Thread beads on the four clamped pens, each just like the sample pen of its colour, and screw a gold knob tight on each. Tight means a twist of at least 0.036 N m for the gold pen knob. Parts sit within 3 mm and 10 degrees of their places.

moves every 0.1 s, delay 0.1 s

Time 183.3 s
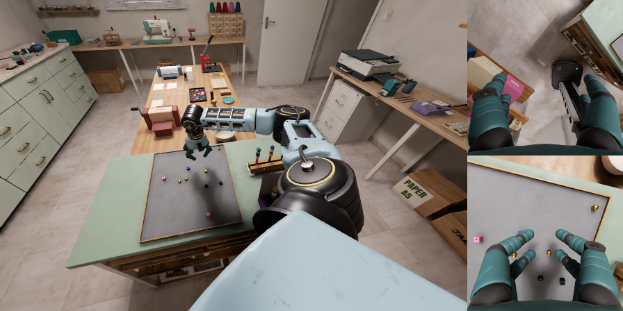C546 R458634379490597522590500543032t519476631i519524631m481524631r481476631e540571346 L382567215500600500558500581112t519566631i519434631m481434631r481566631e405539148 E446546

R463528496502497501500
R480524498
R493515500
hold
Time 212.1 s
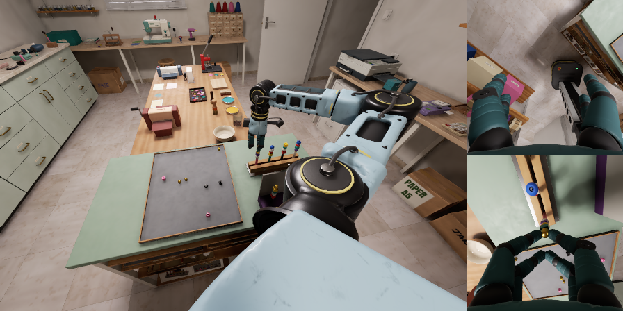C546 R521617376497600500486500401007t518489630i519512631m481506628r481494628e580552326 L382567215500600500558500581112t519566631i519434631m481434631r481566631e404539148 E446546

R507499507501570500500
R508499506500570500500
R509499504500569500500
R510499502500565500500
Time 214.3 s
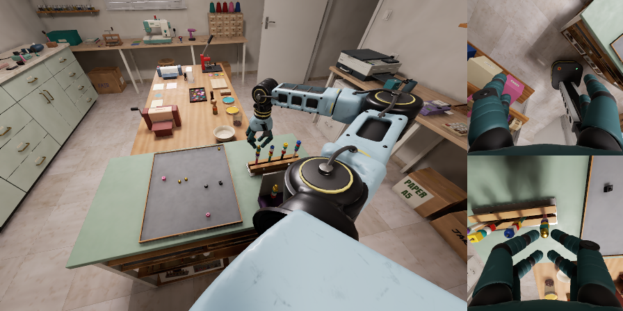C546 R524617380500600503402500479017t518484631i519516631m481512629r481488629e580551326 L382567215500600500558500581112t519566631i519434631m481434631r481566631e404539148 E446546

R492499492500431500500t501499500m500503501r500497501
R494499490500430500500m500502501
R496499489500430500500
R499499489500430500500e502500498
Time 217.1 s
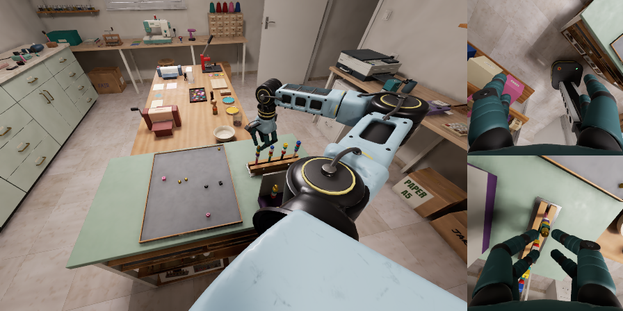C546 R529617378503600502442500582018t519483631i519517631m481517631r481483631e582552324 L382567215500600500558500581112t519566631i519434631m481434631r481566631e404540148 E446546

R500500499t500504500i500495500m500495500r500504500
R501501499
R501501499t500504500i500495500m500495500r500504500
R501500499501501500500t500501500i500498499m500497499
R501500498501509500500t500504499i500492497m500492497r500507498
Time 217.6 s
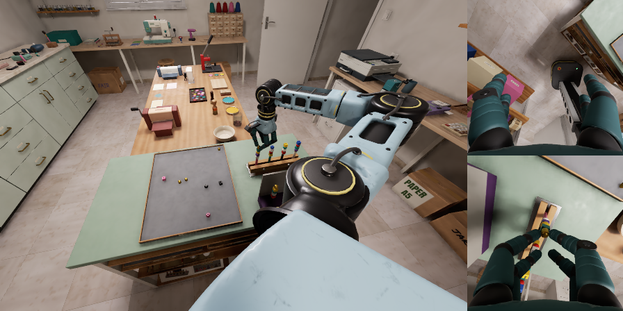C546 R529617378503600502442500582010t519487631i519513631m481512631r481487631e582552324 L382567215500600500558500581112t519566631i519434631m481434631r481566631e404540148 E446546

R502500496500519500500t500507497i500487494m500488494r500511495
R503500494500534500500t500509496i500486494m500488494r500512494
R503499492500546500500t500509496i500486494m500491496r500509496
R502499490500557500500e503501497
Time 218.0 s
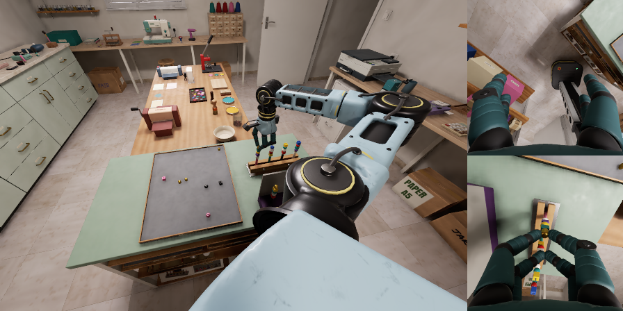C546 R530617377504600501467500594007t519488630i519511630m481505628r481493628e582552324 L382567215500600500558500581112t519566631i519434631m481434631r481566631e404540148 E446546

R500499489500564500500e502500497
R498500488500568500500e502502498
R496500489500570500500
R494499490500570500500
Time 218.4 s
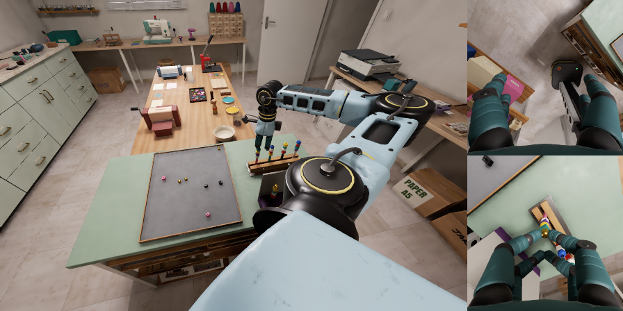C546 R530617374503600499542500591007t519488630i519511630m481505628r481493629e583551323 L382566215500600500558500581112t519566631i519434631m481434631r481566631e404539148 E446546

R492499491500570500500
R491499493500570500500e500502501
R490499495500571500500
R489500498500571500500
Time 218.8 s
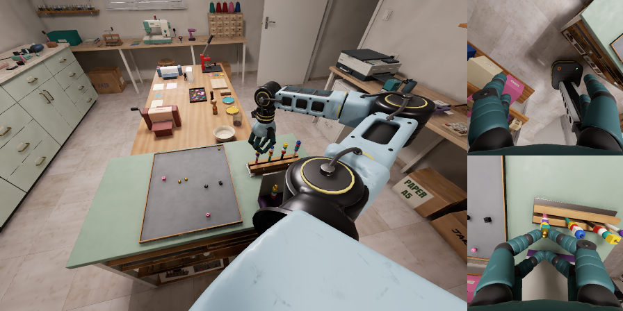C546 R527617371501600497596500528007t519488630i519511630m481505628r481493629e583552323 L382567215500600500558500581112t519566631i519434631m481434631r481566631e404540148 E446546

R489500500500571500500
R490500502501570500500e497503504
R491499504501570500500
R492499507500570500500
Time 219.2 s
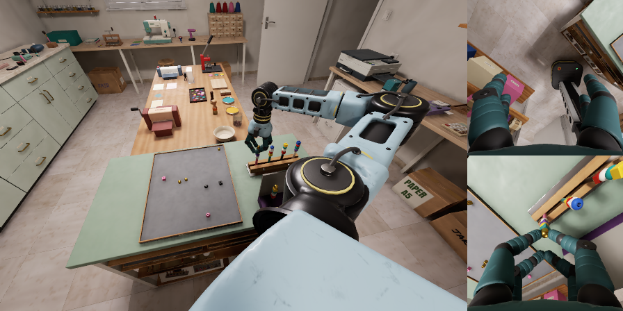C546 R523617372499600497584500446007t519488630i519511630m481505628r481493629e582552324 L382567215500600500558500581112t519566631i519434631m481434631r481566631e404539148 E446546

R494499508500571501500
R496500509500571500500
R498500510501570500500e497502504
R501500510501570500500e497502503
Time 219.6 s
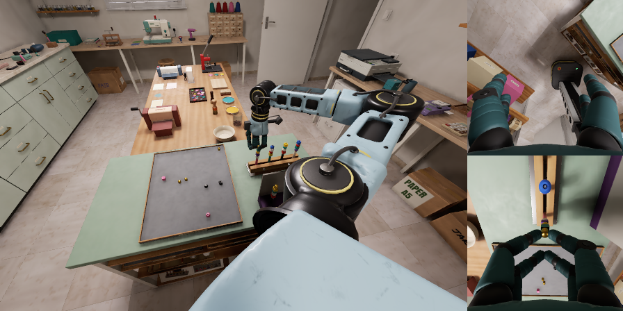C546 R521617375497600499514500401007t519488630i519511630m481505628r481493629e581552326 L382567215500600500558500581112t519566631i519434631m481434631r481566631e404539148 E446546

R503499510501570500500e498501502
R505499509500571500500e500502501
R507500508500571500500
R509500506500571500500
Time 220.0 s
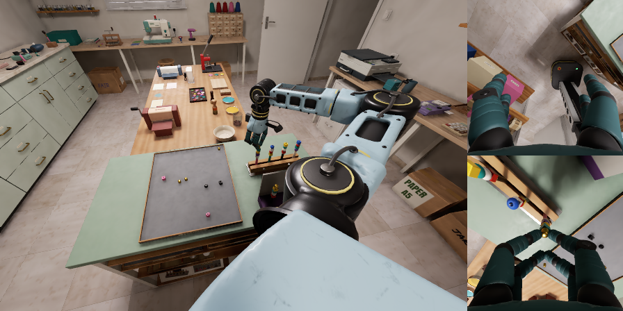C546 R522617378498600502435500424007t519488630i519511630m481505628r481493629e580552327 L382566215500600500558500581112t519566631i519434631m481434631r481566631e404539148 E446546

R510499503501569500500
R510499501501565500500
R509499500501558500500
R508500499500547500500
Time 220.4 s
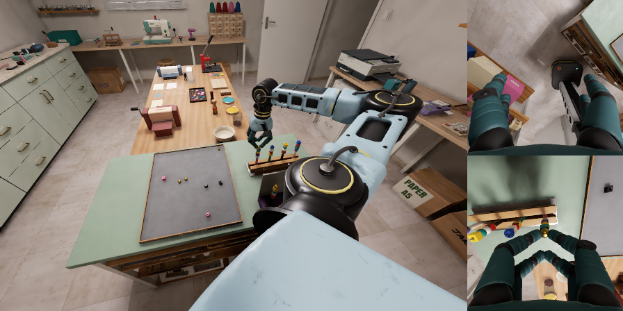C546 R525617380500600504400500496007t519488630i519511630m481505628r481493629e580552326 L382567215500600500558500581112t519566631i519434631m481434631r481566631e404539148 E446546

R506500498500535500500e502501498
R504500498500521500500e501502499
R502499499500510500500e501502499
R501499499
